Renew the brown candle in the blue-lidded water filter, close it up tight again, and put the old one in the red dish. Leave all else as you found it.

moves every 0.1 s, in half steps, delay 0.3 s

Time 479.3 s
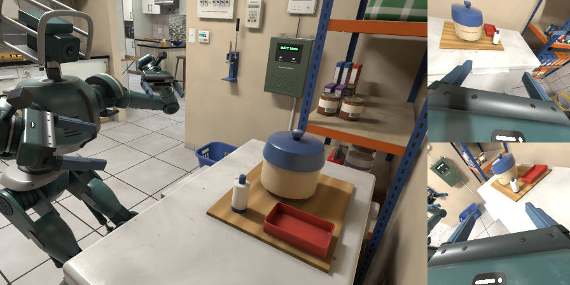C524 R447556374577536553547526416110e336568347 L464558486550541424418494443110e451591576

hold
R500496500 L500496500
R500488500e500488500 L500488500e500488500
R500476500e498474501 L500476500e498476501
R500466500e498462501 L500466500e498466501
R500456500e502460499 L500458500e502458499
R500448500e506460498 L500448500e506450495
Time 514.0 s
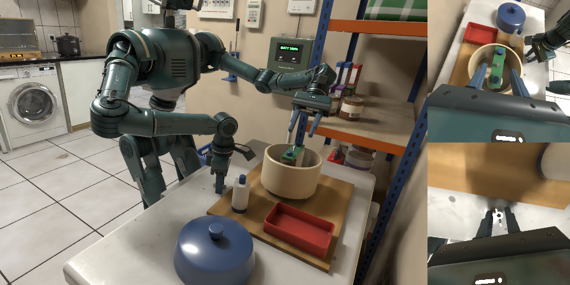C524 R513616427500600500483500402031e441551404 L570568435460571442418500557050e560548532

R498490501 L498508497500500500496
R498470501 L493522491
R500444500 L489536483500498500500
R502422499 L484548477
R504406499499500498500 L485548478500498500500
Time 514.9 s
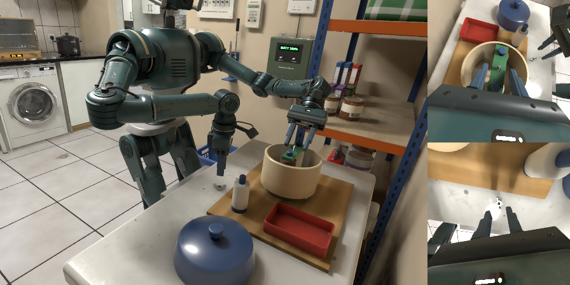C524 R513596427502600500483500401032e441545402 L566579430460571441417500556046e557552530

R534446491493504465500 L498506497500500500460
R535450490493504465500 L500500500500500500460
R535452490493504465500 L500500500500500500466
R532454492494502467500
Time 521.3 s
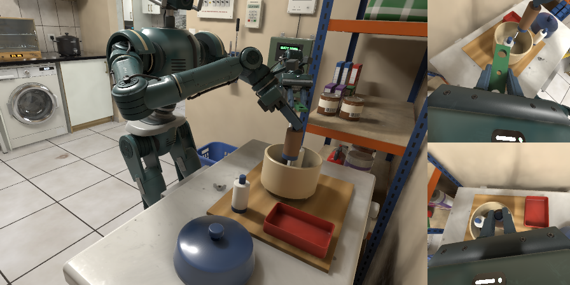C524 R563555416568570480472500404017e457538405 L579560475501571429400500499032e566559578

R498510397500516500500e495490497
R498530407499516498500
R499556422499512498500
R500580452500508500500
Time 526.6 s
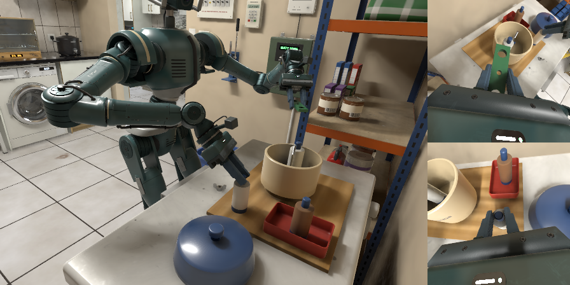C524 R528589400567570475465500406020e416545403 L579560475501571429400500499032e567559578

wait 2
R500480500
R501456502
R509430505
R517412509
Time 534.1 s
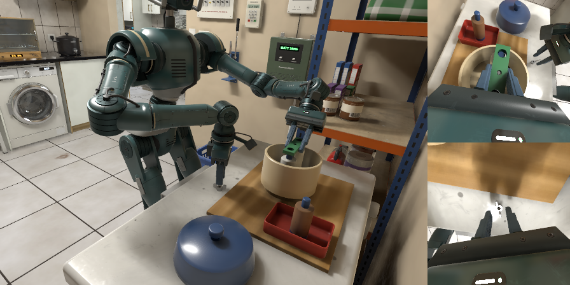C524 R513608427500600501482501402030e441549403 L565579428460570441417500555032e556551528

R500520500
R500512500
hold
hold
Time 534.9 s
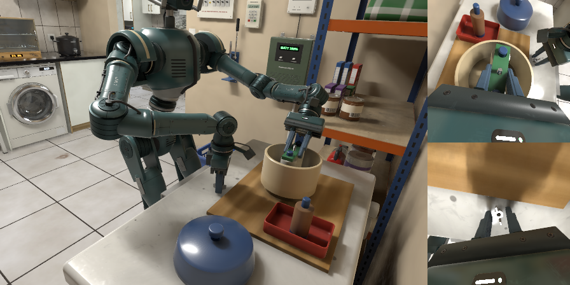C524 R512615427500600500482501402029e441552404 L565583428461571441417500555032e555553528

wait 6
L501502502500500500517
hold
hold
hold
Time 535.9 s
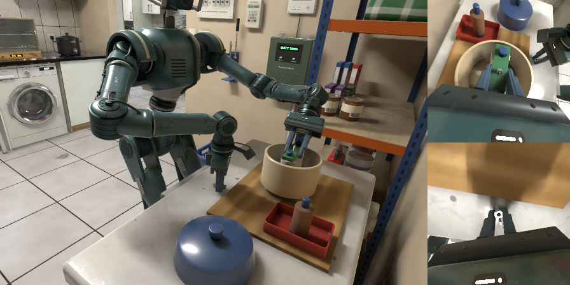C524 R512615427500600500482501402017e441552404 L565583428461570441417500555032e555553528

hold
hold
R500490500 L501490502
R500470500 L505474506
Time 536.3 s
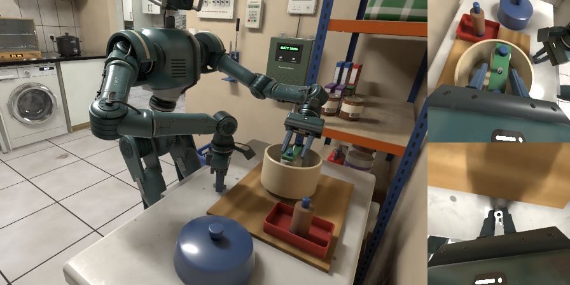C524 R512615427500600500482501402017e441552404 L565583428461571441417500555049e556553528

R500444500 L509452518500498500500e513492513
R500422500 L516434533500494500500e522492528
R501406502 L521434552500486500500e532502554
R498400501 L521446572500476500500e536518581
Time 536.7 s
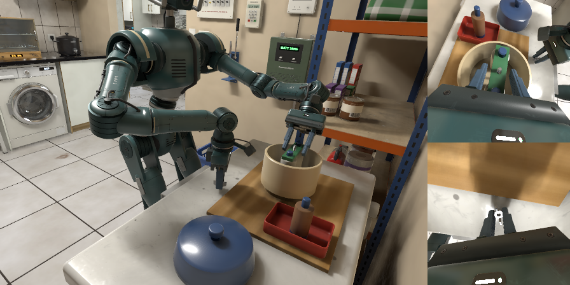C524 R512611427500600500482501402017e441551404 L566579429461571441417500555049e556553529

R506398501 L523462587500468500500e533526594
R520400502500504503500 L524468588501466502500
R544416504500510503500 L524470588501466502500
R572440504500516500500e573458511 L524472588498466501500
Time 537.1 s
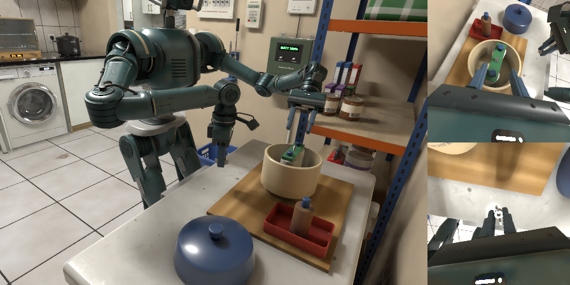C524 R513590427501600500482500402017e441544402 L570567442470571436410500543049e563554541

R589460503500522500500e585454520 L523472587498468501500
R598472504500524500500 L520474581501468502500
R601480505499524498500 L518478568501474502500
R602482503499524498500 L513484548500482500500
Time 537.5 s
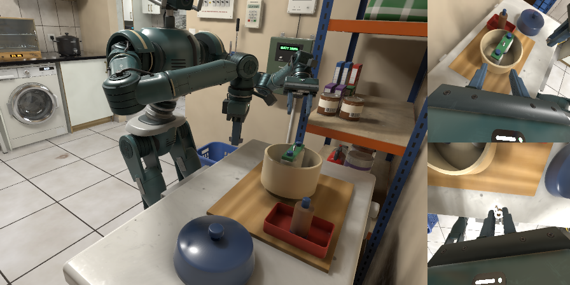C524 R524574428500600501473500404017e453535403 L575560461488570430402500518049e567557562

R602482503499524498500 L507492528500490500500
R602482503499524498500 L503498510
R592490504499520498500
R574504503499516498500
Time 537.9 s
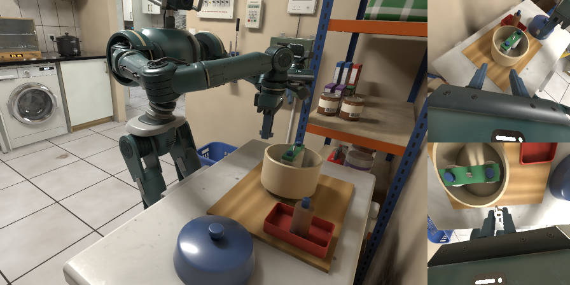C524 R546569429499600501456500410017e472530411 L579555475500570429400500500049e568557575

R550520502499512498500
R527532499
R509528498499502498500
R502514499
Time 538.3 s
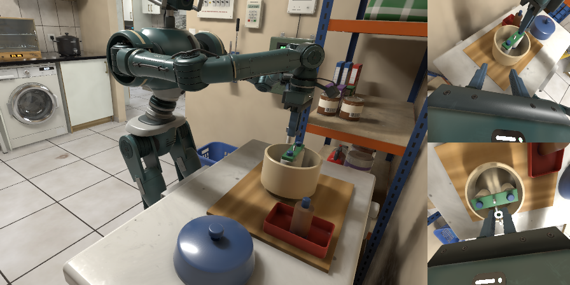C524 R564567430499600501444500417017e489525425 L579555475500571429400500499049e568557577

hold
hold
hold
hold
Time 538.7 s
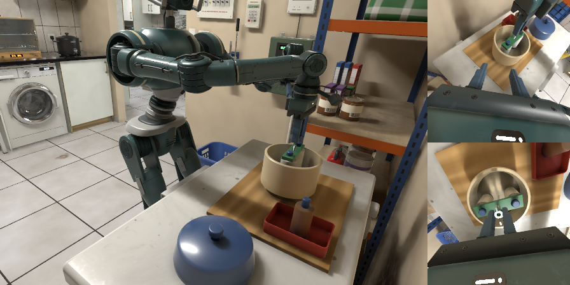C524 R566572430500600500442500418017e492527428 L579555475500571429400500500049e568557577

R500508500
R500516500
R500520500
R500520500
R502518499
R500514497
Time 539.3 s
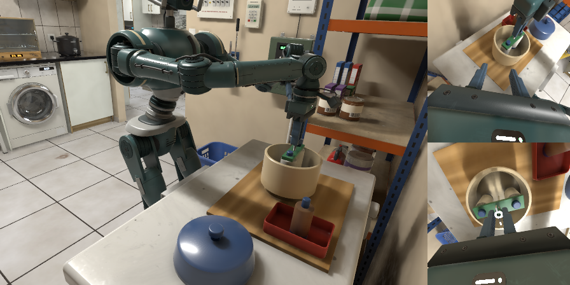C524 R566574430500600500442500418017e492527428 L579555475500571429400500500049e568557577

R500508500
hold
L500500500
hold
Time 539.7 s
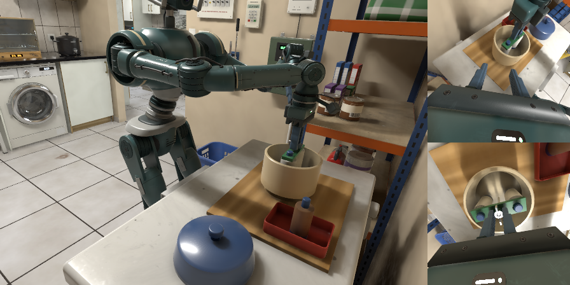C524 R566577430500600500442500418017e492529428 L579555475500571429400500500049e568557577

R499504498500508500500
R499504498500546500500
R499504498500586500500
R500504500500604500500
R500504500500608500500
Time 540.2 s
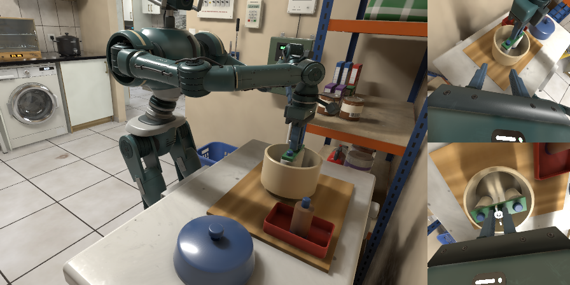C524 R566577430500600500437500422017e491529428 L579555475500571429400500500049e568557577

R500504500500610500500
R500504500500602500500
R500504500500564500500
R500504500500524500500
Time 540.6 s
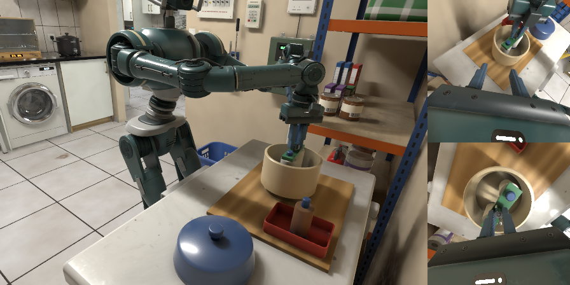C524 R566577430500600500401500487017e492530428 L579555475500571429400500500049e568557577

hold
hold
R500504500500500500510
hold
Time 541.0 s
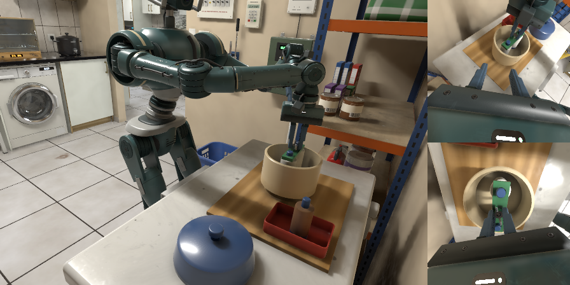C524 R566577430500600500403500526017e492530428 L579555475500571429400500500049e568557577

hold
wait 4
R500500500
R500498500
R500488500
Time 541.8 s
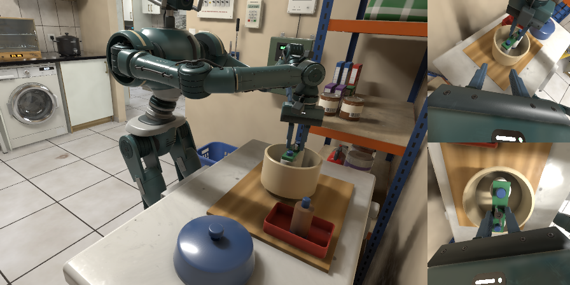C524 R566578430499600500403499526027e492531428 L579555475500571429400500500049e568557577

R502476499
R504470499
R509472498
R516482498
R522494495500500500473
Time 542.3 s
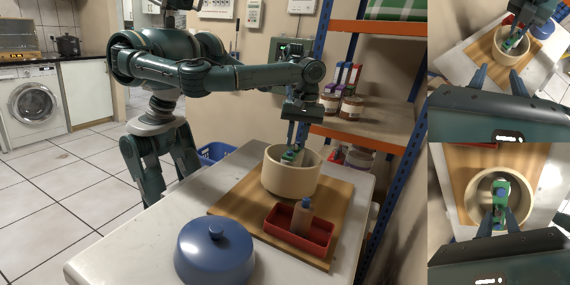C524 R566575429500600500403500526027e492529429 L579555475500571429400500500049e568557577

R522500495
R516504495
R508512491
R497518487
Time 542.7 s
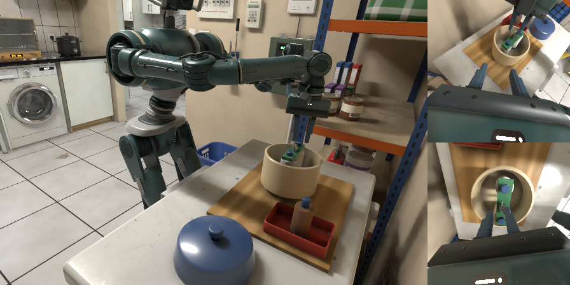C524 R570571429499600500403499526021e495526433 L579555475500571429400500500049e568557577

R484516482500492500500
R471506480500480500500
R461500490502474499500
R458500508502472499500
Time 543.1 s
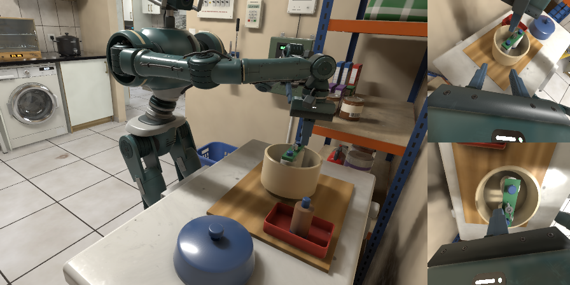C524 R571573427499600500403500526000e497526436 L579555475500571429400500500049e568557577

R461500525500470500500
R478500543498468501500
R504502548500468503500
R525502544501468502500
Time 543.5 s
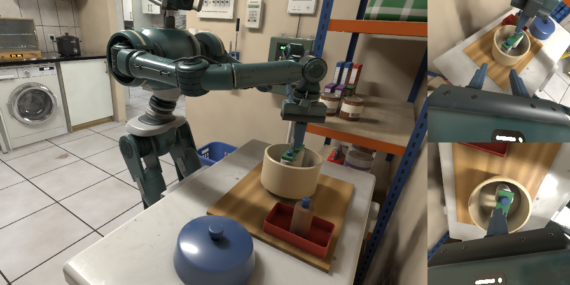C524 R564574425500600500400500509000e489529425 L579555475500571429400500500049e568557577

R541500523500470500500
R550498502502470499500
R543498477500470500500
R522500457500470500500
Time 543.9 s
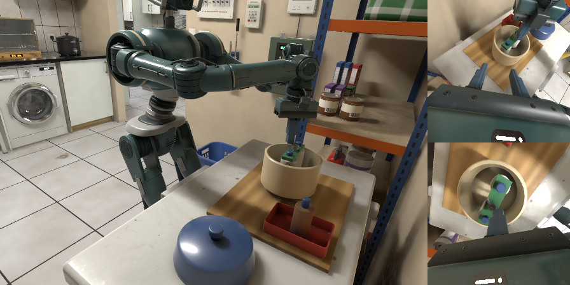C524 R564575433500600500401500485000e490530426 L579555475500571429400500500049e568557577

R496500450500470500500
R475500456499470498500
R461500477499470498500
R451502493497470500500
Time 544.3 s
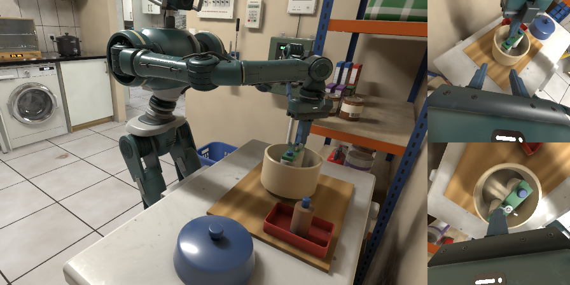C524 R572574430499600501407500463000e497526436 L579555476500571429400500500049e568557577

R459502522500468500500
R474502541501470502500
R498500550501470502500
R522500544500470500500
